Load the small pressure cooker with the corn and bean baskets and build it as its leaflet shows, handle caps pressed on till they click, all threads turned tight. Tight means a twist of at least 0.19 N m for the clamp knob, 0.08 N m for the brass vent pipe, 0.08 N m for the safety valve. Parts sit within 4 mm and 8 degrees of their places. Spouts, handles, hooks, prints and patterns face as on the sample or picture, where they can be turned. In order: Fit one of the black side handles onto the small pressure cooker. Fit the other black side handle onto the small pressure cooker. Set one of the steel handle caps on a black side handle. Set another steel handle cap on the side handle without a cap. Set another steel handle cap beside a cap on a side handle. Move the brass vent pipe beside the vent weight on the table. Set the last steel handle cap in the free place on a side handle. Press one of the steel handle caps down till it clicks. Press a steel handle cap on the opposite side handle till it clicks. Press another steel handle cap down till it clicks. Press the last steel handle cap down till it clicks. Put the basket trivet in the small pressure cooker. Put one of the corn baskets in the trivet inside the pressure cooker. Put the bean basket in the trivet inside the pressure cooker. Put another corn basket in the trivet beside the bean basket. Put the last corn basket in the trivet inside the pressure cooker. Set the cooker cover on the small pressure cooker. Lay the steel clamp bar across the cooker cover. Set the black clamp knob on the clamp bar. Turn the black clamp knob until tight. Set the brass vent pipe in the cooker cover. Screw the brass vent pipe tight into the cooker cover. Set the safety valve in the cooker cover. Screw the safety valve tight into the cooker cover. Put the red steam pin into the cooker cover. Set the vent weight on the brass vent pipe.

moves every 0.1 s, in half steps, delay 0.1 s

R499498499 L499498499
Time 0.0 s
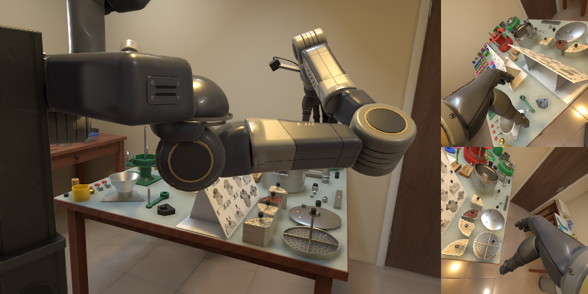C512 R564529456500600500562500578096t515488623i521606624m504606625r487607622l472604602e563519370 L451533508500600500438500422096t515512623i521394624m504394625r488393622l472396602e366520496

Lm500502500
Li498500500m500519499r500511501l500502501
Li496500500m500544485r500542494l502524507
Li495500500m501556462r502564467l506554496
Lm502543456r503553447l507562468
Li498500500m502520467r502525452l504540454
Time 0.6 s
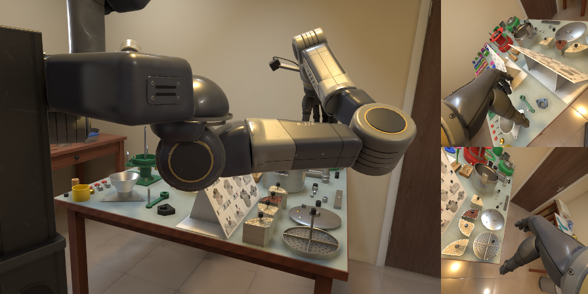C512 R564529456500600500562500578096t515488623i521606624m504606625r487607622l472604602e563519370 L451533509500600500438500422077t515512623i517395624m505446601r488448605l476435606e366520496

Lm501505486l502513464
Lm501501493r500500493
Lm500500495r500500498
Rm500498500 Ll501500498
Ri498500500m500481499r500489501l500498501
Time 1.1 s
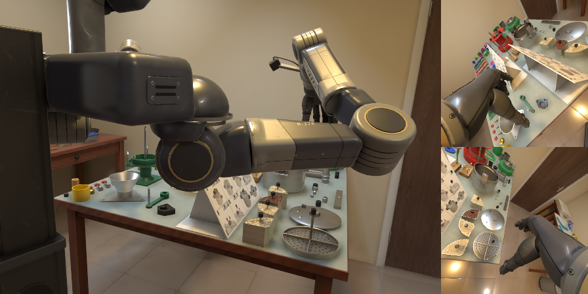C512 R564529456500600500562500578096t515488623i521606624m504606625r487607622l472604602e563519370 L451533509500600500438500422072t515512623i516395624m506457575r490460567l479461563e366520496

Ri496500500m500456485r500458494l502476507 Ll500500498
Ri495500500m502444462r502436467l506446496 Ll500500498
Ri496500500m502457456r503447447l507438468
Rm502480467r502475452l504460454 Ll500500498
hold
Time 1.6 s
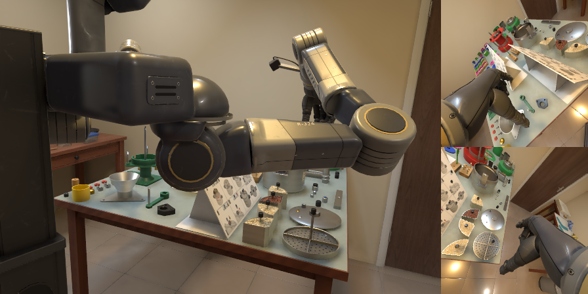C512 R564529456500600500562500578073t515488623i516605624m506546586r490540582l478542588e563519370 L451533509500600500438500422072t515512623i516395624m506457574r490460567l479461561e366520496

Rm500498493l501500485
Rm500500495r500500498l501500497
Rl501500498e501518513
Rr500500499e501546538
Rl500500498e497560549 Le501502501
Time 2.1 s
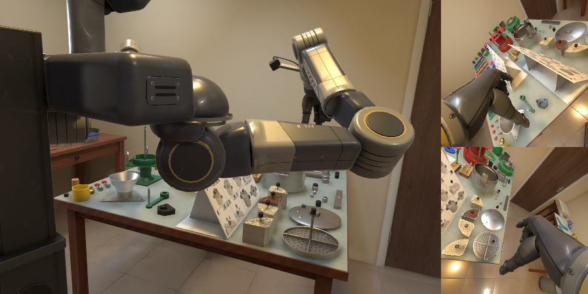C512 R564529456500600500562500578072t515488623i515605624m506543574r490540567l479539562e563524374 L451533508500600500438500421072t515512623i516395624m506457574r490460567l478461559e366520496

Rl500500498e493558554
Re489554552
Re483552558
Re483540549
hold
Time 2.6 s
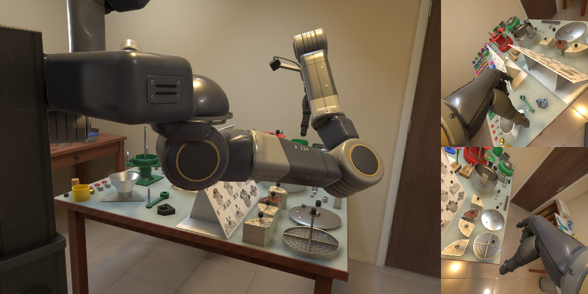C512 R564529456499600500562500578072t515488623i515605624m506543574r490540566l478539560e561536386 L451533509500600500438500422072t515512623i516395624m506457574r490460567l478461559e366520496

hold
hold
R490500504499496499500t500505501i500490501e501494499 L487502501t500495501i500504501
R478502518499492499500t500512501e504480496 L473504509500502500500t500488501i500511501
R458504537499484496500t500508501i500491501e504466499 L451508522500506500500i500511501
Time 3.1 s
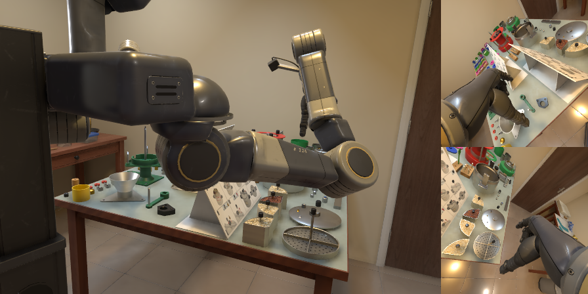C512 R563529457500600499560500580066t515490624i515600625m506543574r490540566l478539560e560538388 L449534509500600500438500422068t515510624i516397625m506457574r490460567l478461559e365520495

R442506552497478494500t500506500i500495500e503454503 L430514534500510500500t500487500i500514500
R429506562496474493500t500501500e500446514 L417518541500510500500t499487500i499513500
R423508568496472493500t500507501i500492501m500500499r500500499l501500499e489458535 L410518542500510500500t499486500i499513500
R423510570497470491500t500504500i500499500m500500501r501500500 L408516543500510500500t500486500i500513500
R426510570497470491500t500503500 L410516545500510500500t501495500i501505500r500500499e467544457
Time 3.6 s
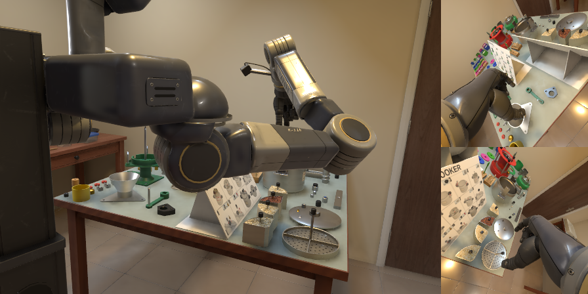C512 R544532476508600496538501593049t515502625i515589626m506543574r490540566l479539560e558526396 L426538521500600499431500428034t514487624i515420625m506457574r490460567l478461559e351537483

R425510569497470491500m500500501 L410518545501510501500t501484498i501516498m500500498r500500497l501499498e470536457
R424508565500470492500r499500500 L410518542501512501500t500498500i500503500m500500501r500500499l501500500e480532464
R419508560500470492500r499500500 L416516539501510501500t500498500m500500501r500500501e486524474
R418508556500470492500 L427514534501508501500e489516480
R414508552502470490500 L447510523501506501500r500500501e495504491
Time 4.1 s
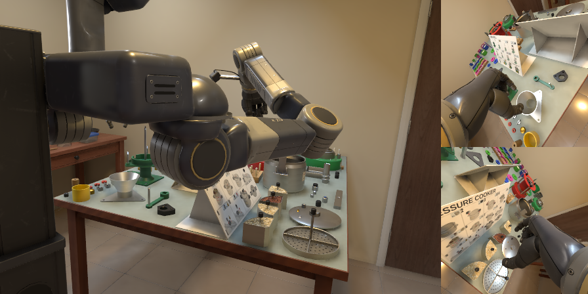C512 R524534493517599497512501599050t515502624i515591625m506543575r490540566l479539559e550523409 L404543532500600500425500434024t515480624i515427625m506457574r490460566l479461559e346543475

R410508545502468490500 L469504513501504501500
R407506536502468490500 L487500504
R405504530502470490500
R402504525503470492500
R402506522503470492500
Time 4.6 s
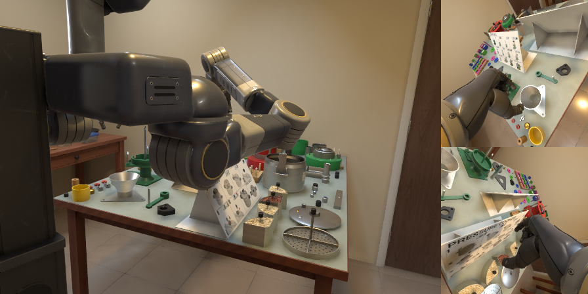C512 R498536505526596504483500598050t515502624i515591625m506543575r490540566l479539559e538522424 L398545535500600500423500436025t515481624i515426625m506457575r490460566l479461559e345544473

R401506520503472492500
R399504519504472493500
R401504518504470493500
R403508518506470492500
R411518516506468492500
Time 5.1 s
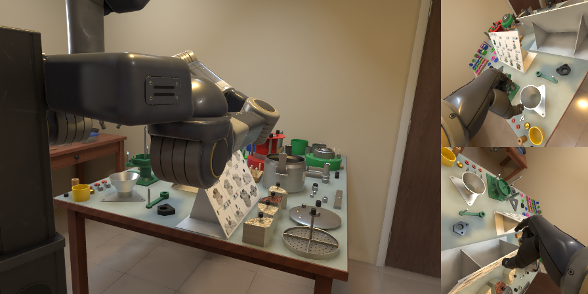C512 R471538512531594515456500590050t515502624i515591625m506543575r490540566l479539559e523522434 L398545535500600500423500436025t515481624i515426625m506457575r490460566l479461559e345544473

R419530514506470492500e457510519
R436552511504480496500e469522513
R453574509501488499500e479536509
R474588505e491546503
R490596498e503552497
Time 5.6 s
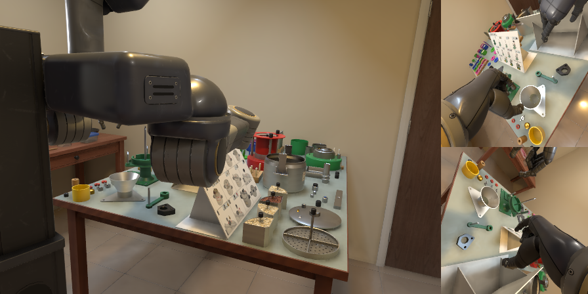C512 R452555516533591524439501579050t515502624i515591625m506543575r490540566l479539559e512529439 L398545535500600500423500436025t515481624i515426625m506457575r490460566l479461559e345544473

R499600496e507558493
R500600497e507556490
R500600497e504550490
R502600496
R503602497
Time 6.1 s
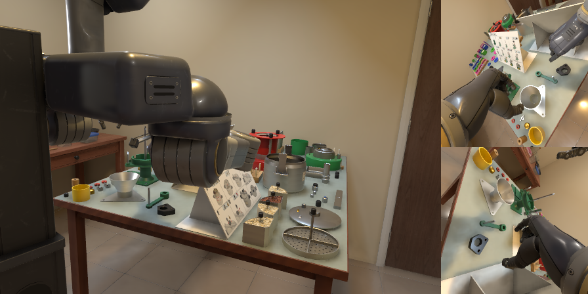C512 R451581516532591524439501579050t515502624i515591625m506543575r490540566l479539559e513541437 L398545535500600500423500436025t515481624i515426625m506457575r490460566l479461559e345544473

R501600499
R500592497e492542488
R500582497e492536488
R500558497e493524493
R502536496
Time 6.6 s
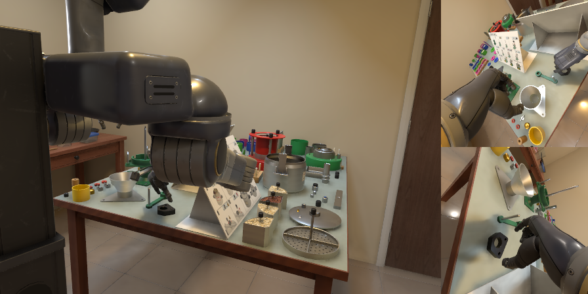C512 R452607516532591524439501579050t515502624i515591625m506543575r490540566l479539559e512554433 L398545535500600500423500436025t515481624i515426625m506457575r490460566l479461559e345544473

R500514497
hold
hold
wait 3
R502496496 L500496494
hold
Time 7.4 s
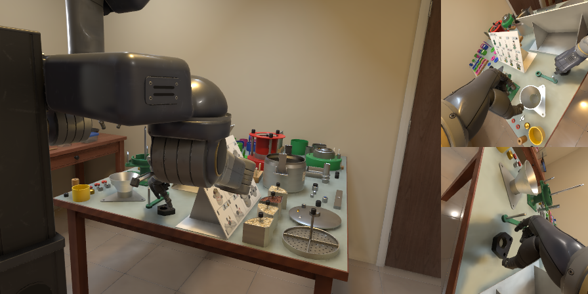C512 R452610516532591524439501579050t515502624i515591625m506543575r490540566l479539559e511556433 L398545535500600500423500436025t515481624i515426625m506457575r490460566l479461559e345544473

hold
hold
R500506497
R500516497
R500528497503500500500
R500536497
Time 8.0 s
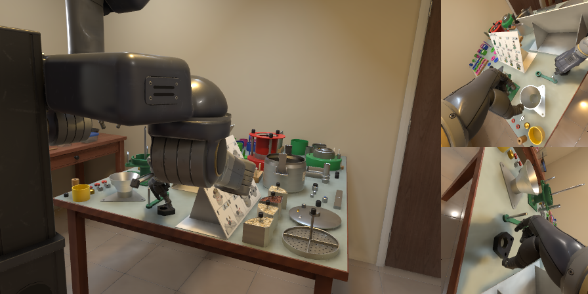C512 R452611516532591524439500579050t515502624i515591625m506543575r490540566l479539559e511557433 L398544535500600500423500436025t515481624i515426625m506457575r490460566l479461559e345544473

R499532496
R500520497
hold
hold
R500498497
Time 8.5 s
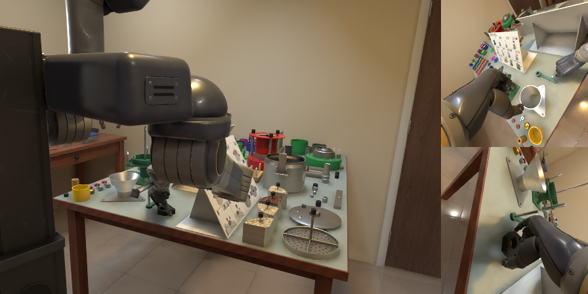C512 R452618516532591525439500579050t515502624i515591625m506543575r490540566l479539559e510561431 L398544535500600500423500436025t515481624i515426625m506457575r490460566l479461559e345544473

hold
Rt500504500i500494500
Rt500505500
Ri500494500
Rt500504500i500494500
Rt500504500i500494500
Rt500504500i500494500
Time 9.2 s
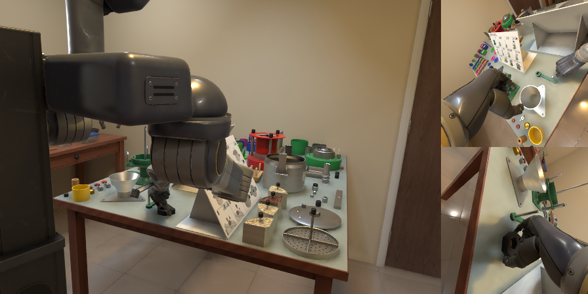C512 R452618516532591525439500579042t515507624i515584625m506543575r490540566l479539559e510561431 L398544535500600500423500436025t515481624i515426625m506457575r490460566l479461559e345544473

Rt500499500i500499500
Rt500507500i500492500m500500498r500501499
Rt501516499i501484498m500500497r500500497l500500498
Rt501523498i502478497
Rm500500497r500500497l501500497
Rt501524497i502478496m500500497r500500497
Rm500500497l501501497
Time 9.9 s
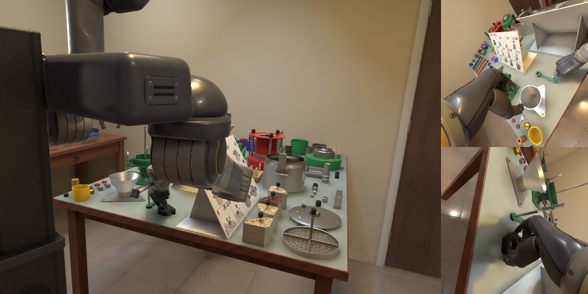C512 R452618516532591525439500579037t515509625i516580625m506544571r490540563l479539557e510561431 L398544535500600500423500436025t515481624i515426625m506457575r490460566l479461559e345544473

Rm501500497r500500497
Rm501500497l500500498
Rm500500497r500501497l500500498
Re493514493
Rm500500497r500501498l500501498e486532486
Re483540483
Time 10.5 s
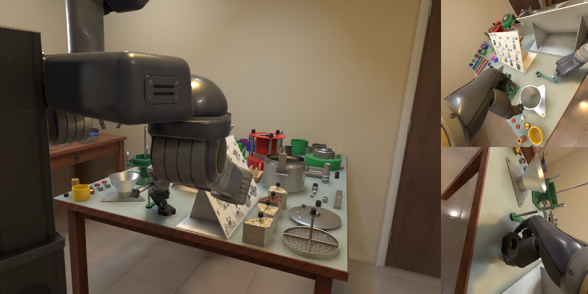C512 R452618516532591525439500579037t515510625i515580625m506544565r490541558l479540553e509564430 L398544535500600500423500436025t515481624i515426625m506457575r490460566l479461559e345544473

Re481540483
Rt502523497m500501498r500501499l500501499e476536481
Re474534481
Re475530482
Rm500501500r499501499
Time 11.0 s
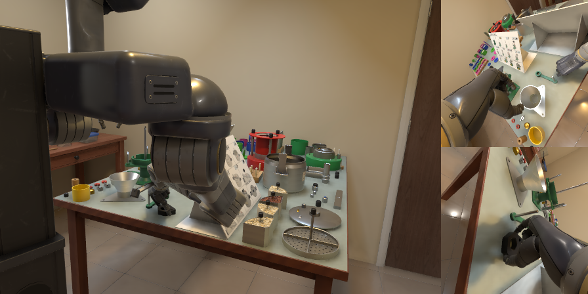C512 R452618516532591525439500579038t515510625i515580625m507545563r490541557l478541551e504573425 L398544535500600500423500436025t515481624i515426625m506457575r490460566l479461559e345544473

hold
hold
R501486499
R501470499
R500442497500504500500
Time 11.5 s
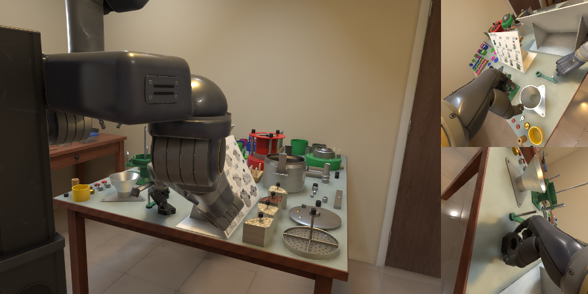C512 R452617516532591525439500579038t516510625i515580625m507545563r490542556l478541551e503574424 L398544535500600500423500436025t515481624i515426625m506457575r490460566l479461559e345544473

R500418497500506500500
R500404497500508500500
R500398497500510500500
R499394499500510500500
R499394499500508500500
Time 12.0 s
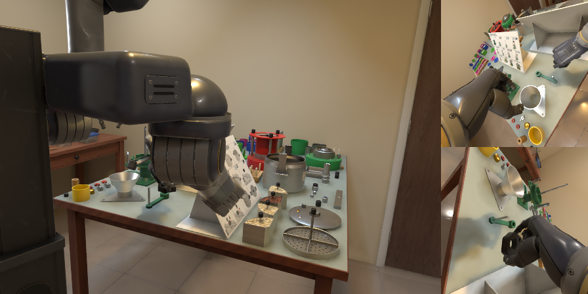C512 R452590516534591523445499584038t516510625i515580625m507545563r490542556l478541551e503565431 L398544535500600500423500436025t515481624i515426625m506457575r490460566l479461559e345544473

R500394497500508500500
R500394497500510500500
R500394497500510500500
R500394497500510500500 L503498494
R500394497500510500500 L509496489500502500500
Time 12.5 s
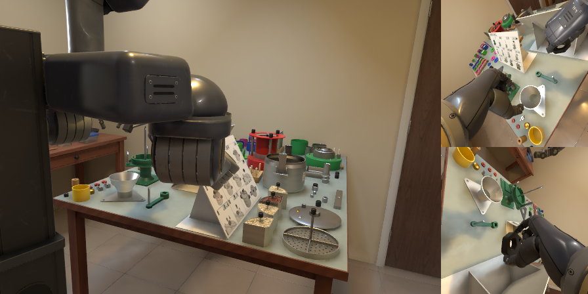C512 R452564516535591520452499588038t516510625i515580625m507545563r490542556l478541551e499553437 L398544535500600500423500436025t515481624i515426625m506457575r490460566l479461559e345544473

R502396496500510500500e481426521 L517494481500506500500
R506400492501510499500 L536490465500510500500
R513406482501510499500 L553486452501514499500
R529420464500512500500 L564482442501516499500e508492514
R545438446500512500500 L569482437500518500500e508488517
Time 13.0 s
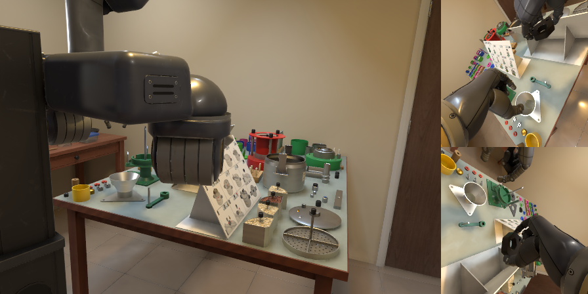C512 R454536514537591517461499592038t516510625i515580625m507545563r490542556l478541551e495535442 L407542527500600501417500443025t515481624i515426625m506457575r490460566l479461559e346544474

R560466432500510500500 L572482434500520500500e514488523
R567486425500510500500 L572482434499520499500e522486529
R570500422499510499500 L572482434499520499500e526482533
R570504420499510499500e557522481 L571482435499520499500e525480535
R568504418499510499500e576504475 L571482435500518500500e530472537
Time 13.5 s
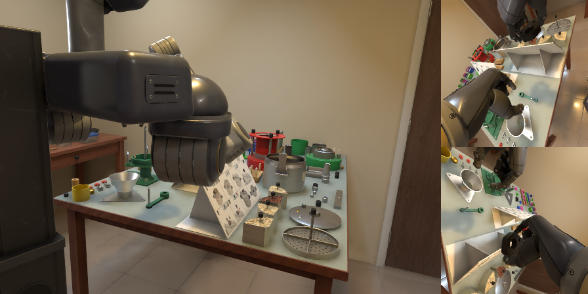C512 R471530495539591513470499595038t516510625i515580625m507545563r490542556l478541551e507536440 L427537509500600500408500460025t515481624i515426625m506457575r490460566l479461559e350540481

R567502419499510501500e601472461 L571482435500518500500e533468538
R570502420499510501500e612452446 L566482439499518499500
R571504418497510500500e603454437 L558486448499516499500
R570504417497510500500e592464431 L539490463500512500500
R568504418499510501500e588468419 L522492476500506500500
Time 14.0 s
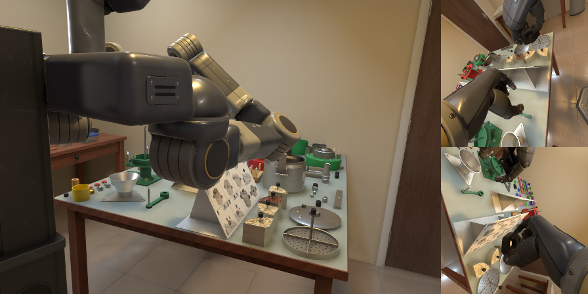C512 R491531473540591509479499598038t516510625i515580625m507545563r490542556l478541551e533530427 L445533494500600500403500475025t515481624i515426625m506457575r490460566l479461559e359532491

R567504419500510500500e583464407 L510496487
R567504419499510499500e579464394
R570502420497510500500e571464380
R570502420499510501500e560468366
R568502418499510501500e546472354
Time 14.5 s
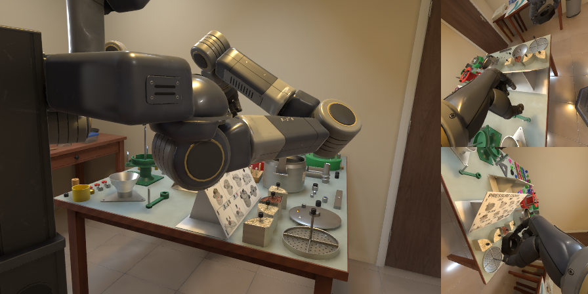C512 R510532451541591505489499599038t516510625i515580625m507545563r490542556l478541551e555520400 L447533492500600500403500477025t515481624i515426625m506457575r490460566l479461559e361530493

R568502418499508501500e527486352
R568502421500508500500e516508355
R567502422500510500500e500516361
R562502426500510500500e485514362
R557502435499508499500e476514374
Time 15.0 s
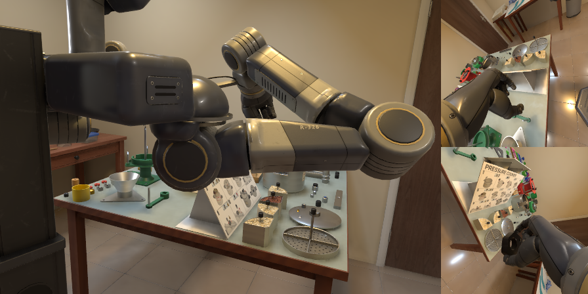C512 R530533427541591502498499600038t516510625i515580625m507545563r490542556l478541551e561519352 L447533492500600500403500477025t515481624i515426625m506457575r490460566l479461559e361530493

R539500451497506500500
R523500469499504501500
R513500488
hold
R499498499
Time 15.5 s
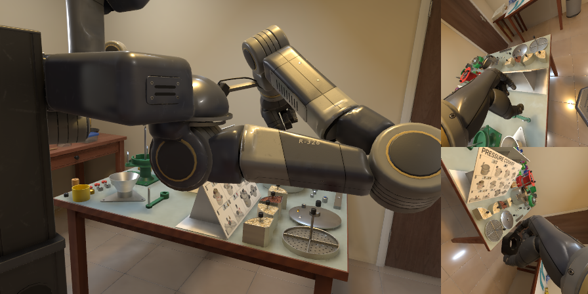C512 R537533420541591500501500600038t516510625i515580625m507545563r490542556l478541551e558523341 L447533492500600500403500477025t515481624i515426625m506457575r490460566l479461559e361530493

L497498497
hold
hold
hold
R496500498 L497500500
Rt500523497r500501500
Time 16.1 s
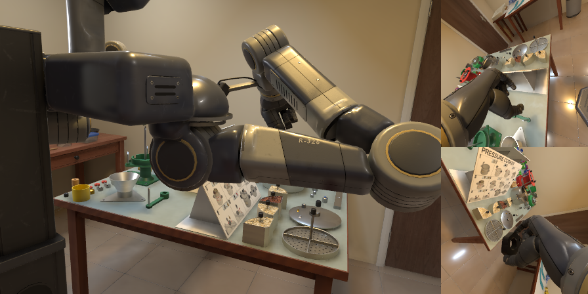C512 R537533420541591500501500600038t516510625i515580625m507545563r490542556l478541551e558523341 L447533492500600500403500477025t515481624i515426625m506457575r490460566l479461559e361530493

hold
hold
hold
B505496503
B513490509
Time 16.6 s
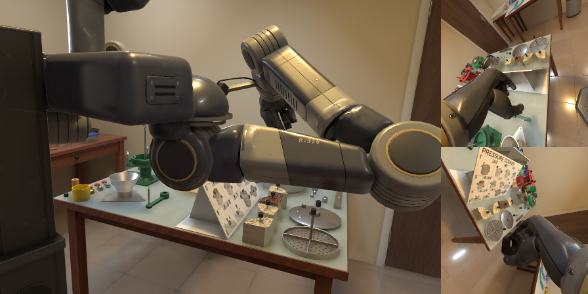C512 R537533420541591500501500600038t515510625i515580625m507545563r490543556l478541551e558523341 L447533492500600500403500477025t515481624i515426625m506457575r490460566l479461559e361530493

B523482517
B532476522
B539470527
B544467531
B548464534
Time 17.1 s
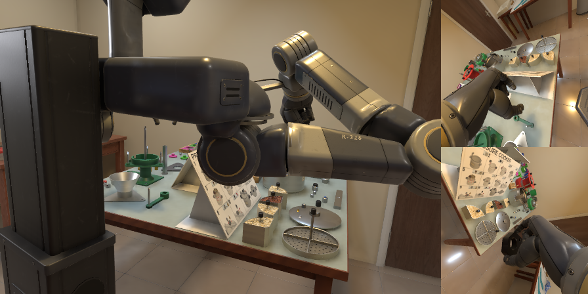C512 R556533436541591504492500600038t515510625i515580625m507545563r490543556l478541551e585523359 L460533499500600500405500468025t515481624i515426625m506457575r490460566l479461559e375530492

B550463535
B550462535
B549464534
B546466531
B540470528
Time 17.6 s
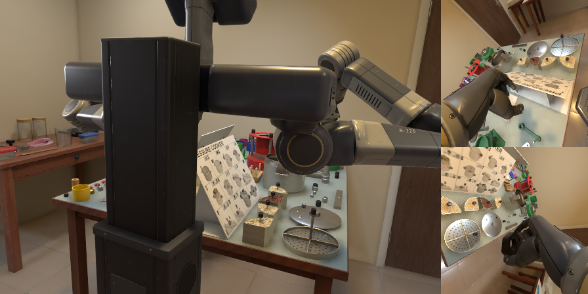C512 R579533459540591508480500598038t515510625i515580625m507545563r490543556l478541551e614523384 L476533511500600500410500457025t515481624i515426625m506457575r490460566l479461559e390530493

B533475524
B525481518
B516487511
B507494505
hold
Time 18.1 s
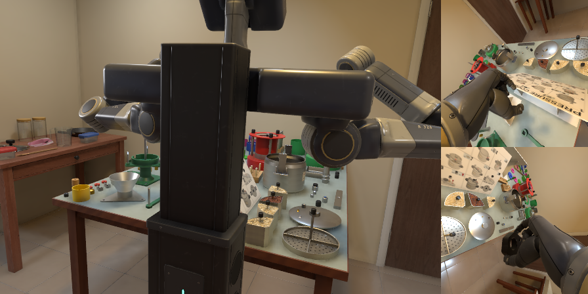C512 R591534474539591511473500596038t515510625i515580625m507545563r490543556l478541551e633523404 L485533518500600500413500450025t515481624i515426625m506457575r490460566l479461559e401530494

hold
hold
Rt502523497
hold
hold
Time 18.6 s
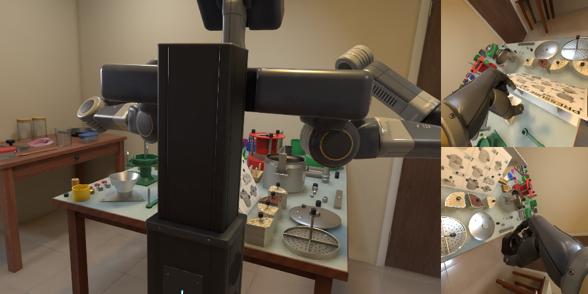C512 R590533474539591511473500596038t515510625i515580625m507545563r490543556l478541551e634523404 L484533518500600500413500450025t515481624i515426625m506457575r490460566l479461559e402530494

hold
hold
hold
R499486499e499480490
R499476501500498500500e495462480
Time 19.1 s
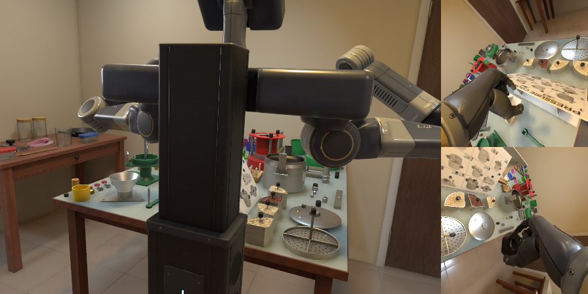C512 R590533474539591511473500596038t515510625i515580625m507545563r490543556l478541551e634523404 L484533518500600500413500450025t515481624i515426625m506457575r490460566l479461559e402530494

R497478511500492500500e496472493
R492488524500486500500e501494518
R488508545500482500500
R486528563500480500500
R481540576501478499500e504538565
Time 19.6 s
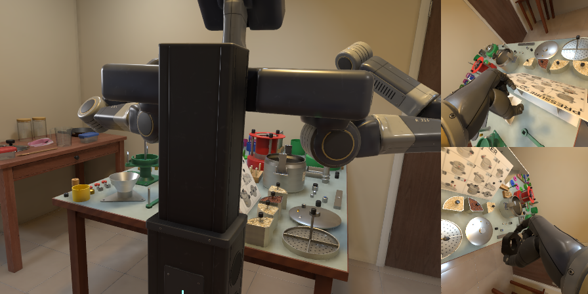C512 R588531482538591515462500592038t515510625i515580625m507545563r490543556l478541551e634518406 L484533518500600500413500450025t515481624i515426625m506457575r490460566l479461559e402530494

R480546583501476499500
R478548587501474499500
R478548590501474499500
R478548590503474500500
R478548590503472500500e486536555
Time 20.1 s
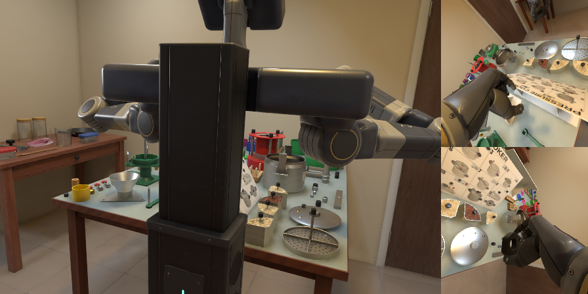C512 R582546510533591524439501580038t515510625i515580625m507545563r490543556l478541551e632530428 L484533518500600500413500450025t515481624i515426625m506457575r490460566l479461559e402530494

R478548590501472499500e482528556
R478548590501474499500
R480548589503474500500
R480548589503474500500
R478548590503474500500
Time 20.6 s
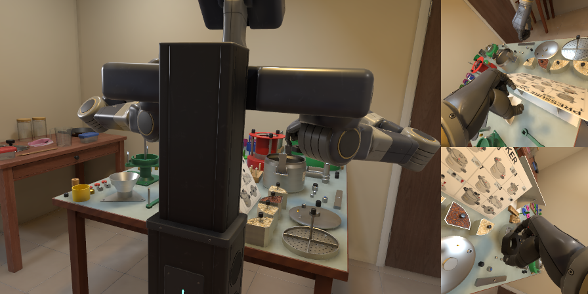C512 R576560536527591532421501562038t515510625i515580625m507545563r490543556l478541551e625538445 L484533518500600500413500450025t515481624i515426625m506457575r490460566l479461559e402530494

R478548590503472500500
R481546590503474500500e453514564
R481544584501476499500
R484536570501478499500
R487528556503482500500
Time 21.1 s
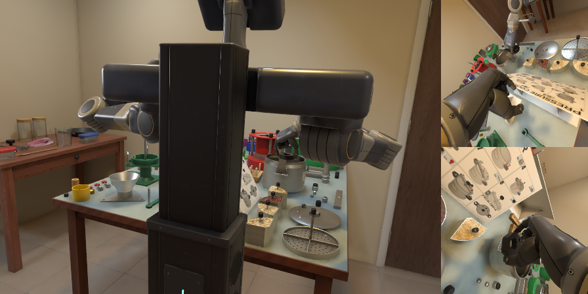C512 R571572558520591537410502543038t515510625i515580625m507545563r490543556l478541551e614542459 L484533518500600500413500450025t515481624i515426625m506457575r490460566l479461559e402530494

R492526541503486500500
R494528528503488500500
R495528513
R499526501501498501500
R502514496
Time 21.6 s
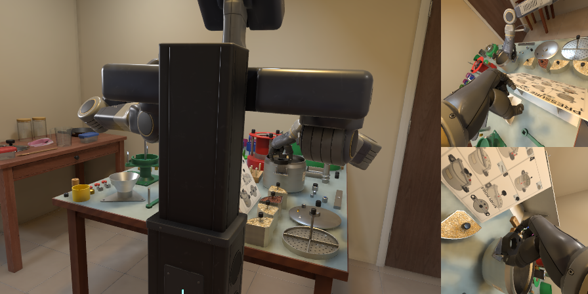C512 R569580567515590540406501533038t515510625i515580625m507545563r490543556l478541551e605544467 L484533518500600500413500450025t515481624i515426625m506457575r490460566l479461559e402530494

R502502496
hold
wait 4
R503498497
hold
hold
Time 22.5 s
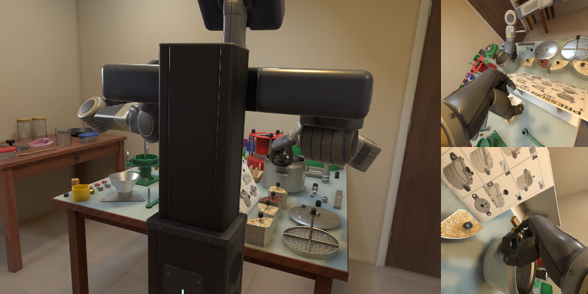C512 R569581567515590540406501533038t515510625i515580625m507545563r490543556l478541551e604546467 L484533518500600500413500450025t515481624i515426625m506457575r490460566l479461559e402530494

hold
R501506501499498499500
R504516504
R504522504
R504526502
R501524499
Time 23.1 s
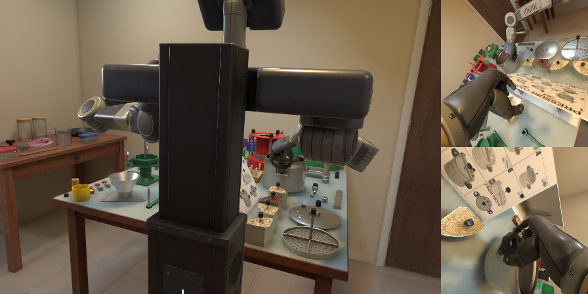C512 R570585568515591540405502532038t515510625i515580625m507545563r490543556l478541551e603547468 L484533518500600500413500450025t515481624i515426625m506457575r490460566l479461559e402530494

R500524497e499506499
R500524497
R500518497
R500510497
hold
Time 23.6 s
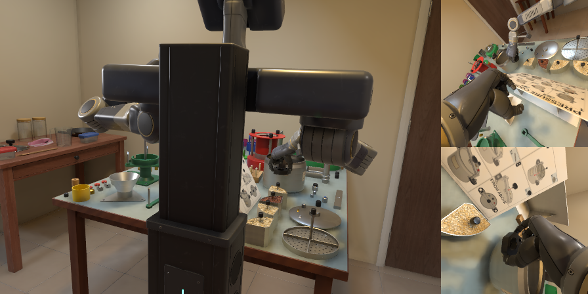C512 R570591569515591540405502532038t516510625i515580625m507545563r490543556l478541551e602549467 L484533518500600500413500450025t515481624i515426625m506457575r490460566l479461559e402530494

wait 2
Rt500518498i501483498
Rt500506500i500494500
Rt500499500i500501500
Rt500498500i500502500
Rt500497500i500503500
